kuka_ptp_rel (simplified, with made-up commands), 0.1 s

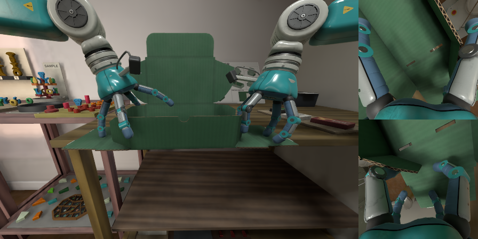R joints 80 61 -71 107 -75 79 -52, 424 -179 26, -12 24 -96, 38 -89 -27, 69, tips 0 -43 123, 43 0 123, 0 40 123, -42 0 123. L joints 84 55 -73 109 -83 64 -101, 450 99 38, 7 -38 -92, -99 -16 -1, 126, tips 0 90 112, 90 0 112, 0 -92 110, -91 0 111. Torso joints 393. Base. Head 0 17. Camera 169 0 130, 96 0 -29, 0 -100 0

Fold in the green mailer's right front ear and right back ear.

R: PTP_REL {A1 0.87, A2 -1.03, A3 0.02, A4 -0.62, A5 -0.11, A6 0.25, A7 1.55}
R: GRIP(81.0)
R: SET_middle({middle_x 0.0, middle_y 1.9, middle_z 0.0})
L: PTP_REL {A1 0.04, A2 0.02, A3 0.00, A4 0.14, A5 -0.06, A6 0.00, A7 0.14}
